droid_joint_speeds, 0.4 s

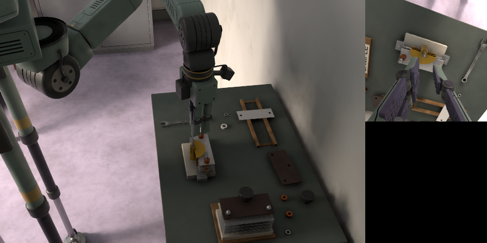R joints -32 110 74 125 65 91 -100, 524 -214 909, 1 0 -100, -6 100 0, 22. Torso joints 584. Base. Camera 260 -808 1528, 26 68 -69, 93 -36 -1

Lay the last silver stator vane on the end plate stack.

[-0.17, 0.00, 0.36, -0.41, 0.17, -0.14, -0.54, 0.38, 0.000, 0.000, 0.000, 0.000]
